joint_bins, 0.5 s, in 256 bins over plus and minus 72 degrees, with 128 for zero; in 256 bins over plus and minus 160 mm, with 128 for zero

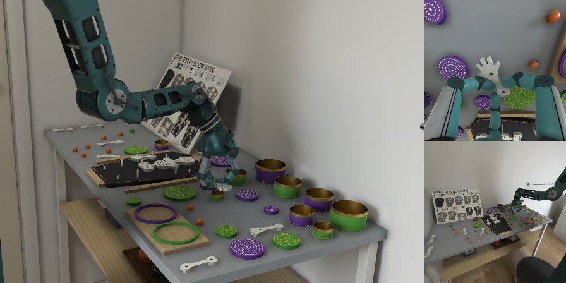R joints -23 10 79 -33 -65 -123, 469 110 43, 0 0 -100, -90 44 0, 16, tips 0 -9 136, 18 10 136, -17 10 135. Torso joints 788. Base. Camera -103 -1114 593, 40 87 -30, 91 -41 4

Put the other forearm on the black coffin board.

105 137 115 150 150 85 3 128 128 128 128 128 128 128 128 128 128 128 128 128
